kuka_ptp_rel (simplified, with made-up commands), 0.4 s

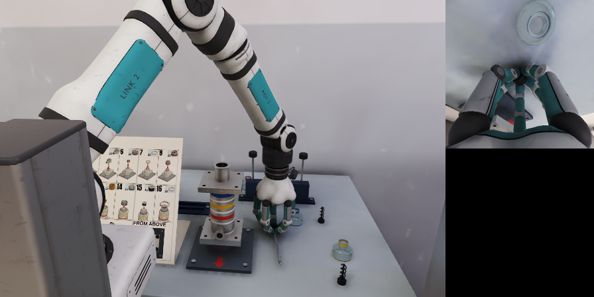R joints 40 36 106 0 38 136, 462 -333 20, 0 0 -100, -100 -6 0, 13, tips 0 -12 145, 17 -5 148, 9 13 146, -9 13 146, -17 -5 147. Torso joints 688. Base. Camera -326 -287 520, 94 11 -34, 11 -99 -1

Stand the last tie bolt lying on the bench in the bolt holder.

PTP_REL {A1 -0.06, A2 -3.59, A3 0.22, A4 -0.01, A5 3.37, A6 0.07}
GRIP(0.5)
SET_little({little_x 0.0, little_y -1.1, little_z 0.6})
